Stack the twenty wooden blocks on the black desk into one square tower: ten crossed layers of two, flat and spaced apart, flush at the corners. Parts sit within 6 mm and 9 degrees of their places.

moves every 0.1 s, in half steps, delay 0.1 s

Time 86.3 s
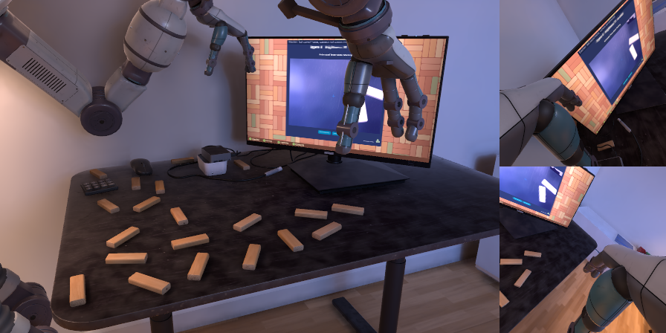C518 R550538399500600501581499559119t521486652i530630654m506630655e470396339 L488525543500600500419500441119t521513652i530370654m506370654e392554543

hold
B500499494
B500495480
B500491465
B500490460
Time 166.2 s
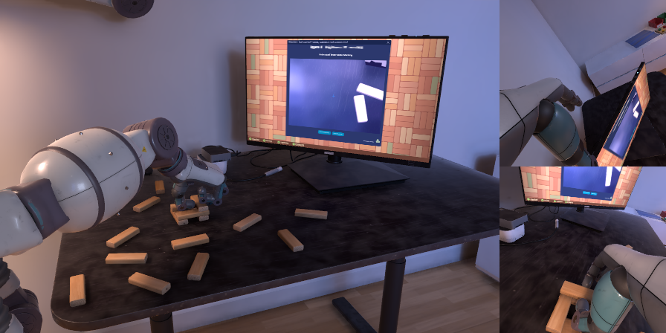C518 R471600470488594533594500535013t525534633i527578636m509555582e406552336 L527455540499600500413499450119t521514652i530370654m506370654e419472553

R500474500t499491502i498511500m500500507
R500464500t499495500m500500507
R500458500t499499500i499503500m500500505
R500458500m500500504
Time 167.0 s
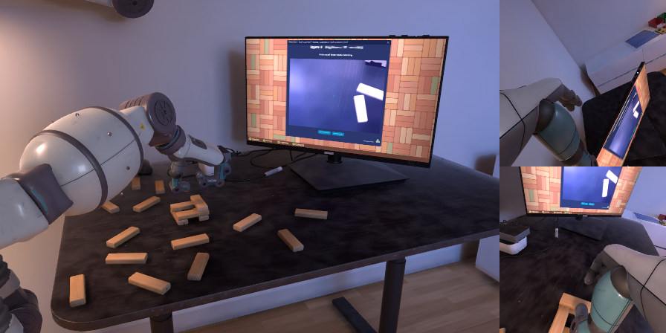C518 R471587470488594533594500535026t524526634i525590635m509555593e409551336 L527455540499600500413499450119t521514652i530370654m506370654e419472553

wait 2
Rt500499501i499502502
Rt501494509i498510511
Rt501480518i497524518
Rt502470518i498531515
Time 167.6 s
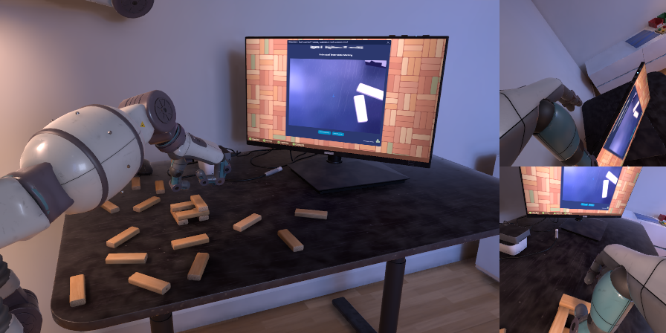C518 R471587470488594533594500535033t524522639i523597643m509555593e409551336 L527455540499600500413499450119t521514652i530370654m506370654e419472553

Rt500469509i499524506
Rt497481501
Ri500506499
Rt497496499
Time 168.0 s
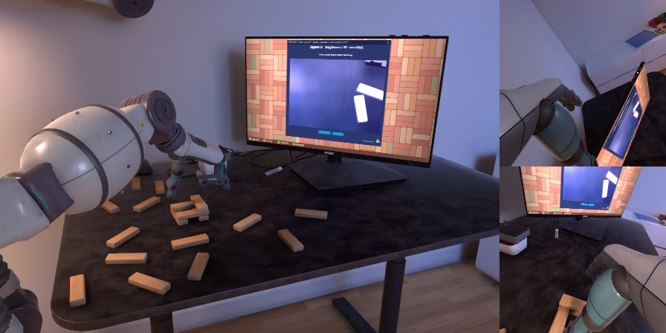C518 R471587470488594533594500535081t523489653i521626654m509555593e409551336 L527455540499600500413499450119t521514652i530370654m506370654e419472553

hold
hold
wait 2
R493492506498496499500t500503501i500496501
R482486515498488499500t500506501i500493501
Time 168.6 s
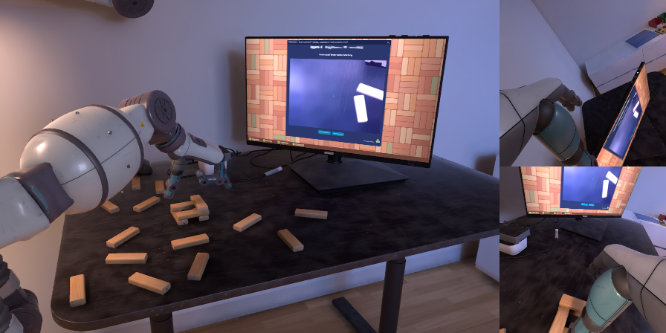C518 R471587470488594532593500536084t521487652i521627654m509555593e409551336 L527455540499600500413499450119t521514652i530370654m506370654e419472553

R465484532496476499500t500509501i500493501
R449488547494466498500i500498499e549492516
R433492561492456497500t500505500i500502498
R425496566491448495500t500504500i500504498
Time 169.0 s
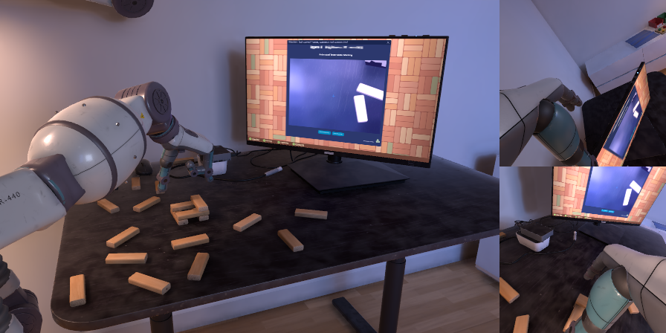C518 R460584479483595525582500557069t522496653i521616656m509555593e418550339 L527455540499600500413499450119t521514652i530370654m506370654e419472553

R421500571493446495500
R419502570493446495500t500501500i500501499
R419504570493446495500t500504501i500497501m500499499
R418504572496444494500t499500500i500499500m500499500
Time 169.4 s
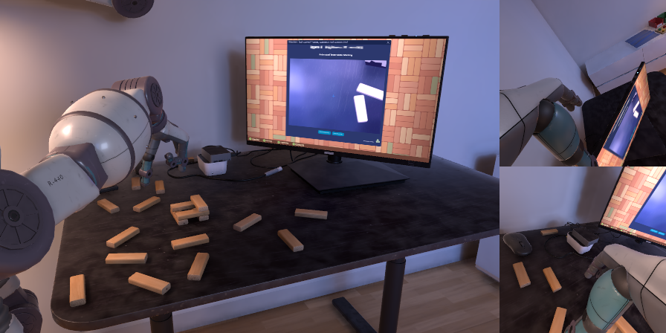C518 R443584494481597512554500584067t522499653i522618655m509555592e429550351 L527455540499600500413499450119t521514652i530370654m506370654e419472553

R418506572496444494500i500499500
R418506572498446493500t500498499m500500501
R419508570498446493500
R417510570498446493500
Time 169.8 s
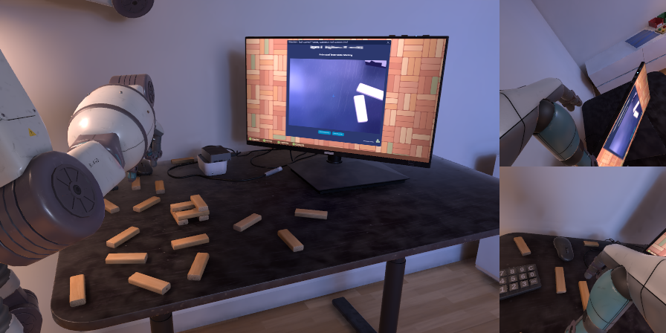C518 R426586509485599502517500599066t521499653i522617655m509554593e437551368 L527455540499600500413499450119t521514652i530370654m506370654e419472553

R416510571500446494500
R416512571500446494500
R416514571503446492500
R418516572503446492500
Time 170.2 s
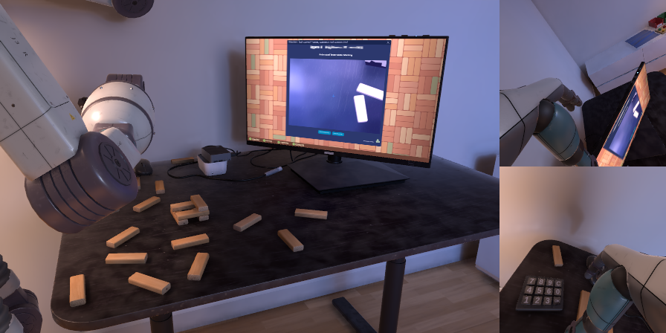C518 R408589523492600497478501597067t521499653i522617655m509554593e442549389 L527455540499600500413499450119t521514652i530370654m506370654e419472553

R417518570505446493500
R419518568504448495500
R426522562504452495500
R437524556506458496500
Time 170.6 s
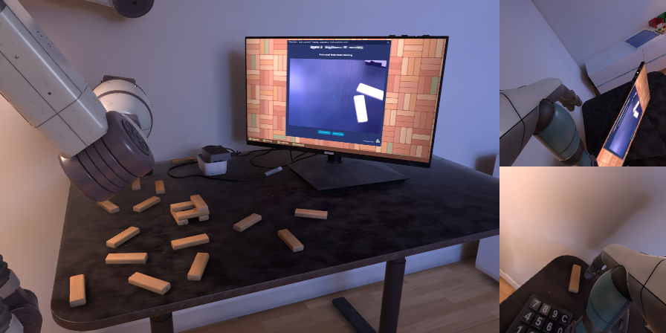C518 R392593538499600498443501582067t521499653i522617655m509554593e443546410 L527455540499600500413499450119t521514652i530370654m506370654e419472553

R456524537505470498500
R475520521502484501500
R488512508502494501500
hold
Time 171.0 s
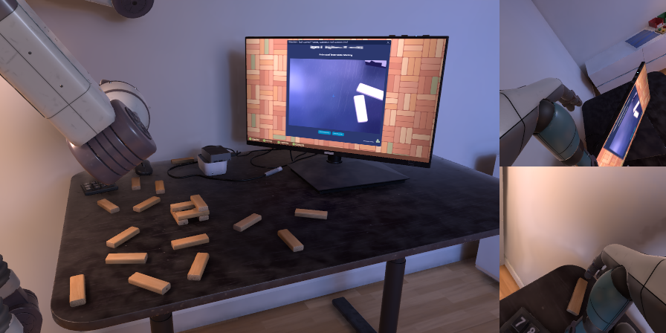C518 R385597543500600499432500573067t521499653i522617655m509554593e441545419 L527455540499600500413499450119t521514652i530370654m506370654e419472553

hold
hold
R496500505
R490500509
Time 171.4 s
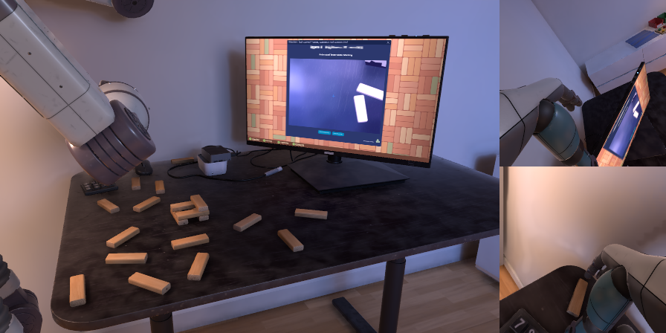C518 R385597544500600500432500573067t521499653i522617655m509554593e440545419 L527455540499600500413499450119t521514652i530370654m506370654e419472553

R487500512
R490500509
R493498506
hold
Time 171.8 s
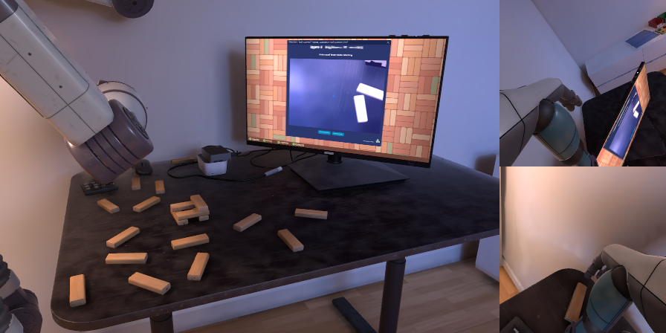C518 R383597546500600500432500573067t521499653i522617655m509554593e439545421 L527455540499600500413499450119t521514652i530370654m506370654e419472553

hold
hold
R500502500t500506501i500497500
R500508500500502500500t500507501i500496500
R500510500t500506500i500496500
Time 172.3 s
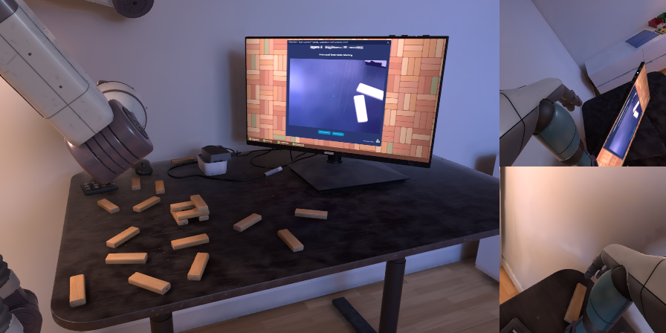C518 R383597546500600500432500573061t522503654i522614655m509554593e439545421 L527455540499600500413499450119t521514652i530370654m506370654e419472553

R501510498t500504500i500496500
R500510500t500503500i500496500
R500512500t500504500i500496500
R500510500i500496500
